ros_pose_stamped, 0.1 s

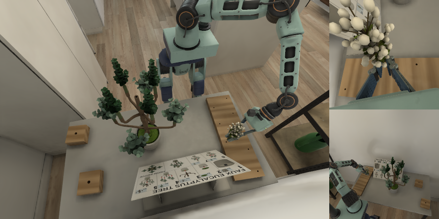R 552 96 106, 11 -61 -79, -99 -17 0, 12. Base. Camera 756 -263 843, -51 8 -86, 21 98 -3
pose: {position: {x: 0.5518, y: 0.0964, z: 0.1059}, orientation: {x: 0.723, y: -0.609, z: 0.251, w: 0.208}}
gripper: {position: 0.0118}
base: {forward: 0.0000, left: 0.0000, turn_left: 0.000}

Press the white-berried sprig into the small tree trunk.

pose: {position: {x: 0.5479, y: 0.0757, z: 0.1560}, orientation: {x: 0.704, y: -0.630, z: 0.243, w: 0.220}}
gripper: {position: 0.0000}
base: {forward: -0.0002, left: 0.0001, turn_left: 0.000}
